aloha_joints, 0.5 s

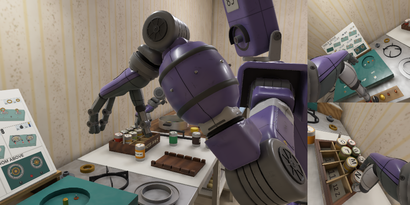R joints 108 48 -93 61 107 -45 -29, 653 -294 916, 0 1 -100, 83 55 1, 26, tips 15 18 124, 15 74 125, 7 45 63, -10 42 56. L joints 29 71 46 117 80 -106 13, 369 443 1146, 0 0 -100, -100 0 0, 96, tips 15 12 123, 21 -106 124, 4 -106 125, -13 -107 122. Torso joints 432. Base. Camera 124 882 1292, 36 -92 -17, -93 -36 -1
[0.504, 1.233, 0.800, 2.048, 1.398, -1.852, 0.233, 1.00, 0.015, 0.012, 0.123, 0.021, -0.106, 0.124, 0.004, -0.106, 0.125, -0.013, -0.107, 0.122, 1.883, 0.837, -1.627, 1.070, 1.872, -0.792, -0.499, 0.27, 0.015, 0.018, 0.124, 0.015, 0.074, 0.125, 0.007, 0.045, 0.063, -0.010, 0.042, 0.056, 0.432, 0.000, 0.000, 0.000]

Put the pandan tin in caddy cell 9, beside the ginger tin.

[0.504, 1.233, 0.800, 2.048, 1.398, -1.852, 0.233, 1.00, 0.015, 0.012, 0.123, 0.021, -0.106, 0.124, 0.004, -0.106, 0.125, -0.013, -0.107, 0.122, 1.884, 0.836, -1.627, 1.070, 1.872, -0.793, -0.498, 0.40, 0.015, 0.011, 0.124, 0.015, 0.083, 0.125, 0.007, 0.043, 0.071, -0.010, 0.041, 0.062, 0.432, 0.000, 0.000, 0.000]
